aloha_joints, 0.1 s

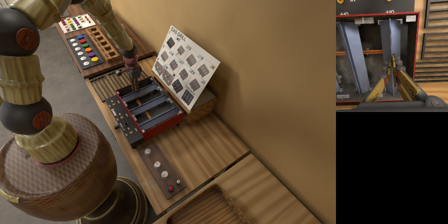R joints -19 25 42 86 0 26 33, 544 180 123, 0 0 -100, 23 97 0, 2. Torso joints 395. Base. Camera 79 -542 946, 45 43 -78, 69 -72 0
[-0.336, 0.434, 0.742, 1.507, -0.005, 0.449, 0.575, 0.02, 0.395, 0.000, 0.000, 0.000]

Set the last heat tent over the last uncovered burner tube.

[-0.336, 0.441, 0.746, 1.504, -0.005, 0.438, 0.574, 0.00, 0.395, 0.000, 0.000, 0.000]
